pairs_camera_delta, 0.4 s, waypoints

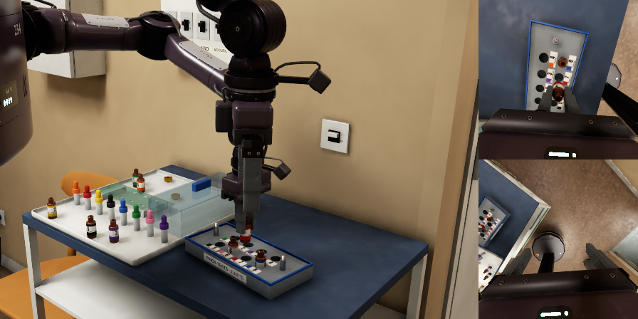R 12 34 746, -2 95 31, 5 31 -95, 110. L 14 143 1198, -2 95 31, -66 22 -72, 22. Base. Camera 620, 2 -95 -31

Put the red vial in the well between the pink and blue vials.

R: position x=-1 y=-1 z=+1 rotation rx=+0.0 ry=+0.0 rz=-0.1 | L: position x=+3 y=+17 z=-1 rotation rx=-0.1 ry=+0.1 rz=-0.3 grip=-22 | base forward=+0 left=+0 turn_left=+0.0
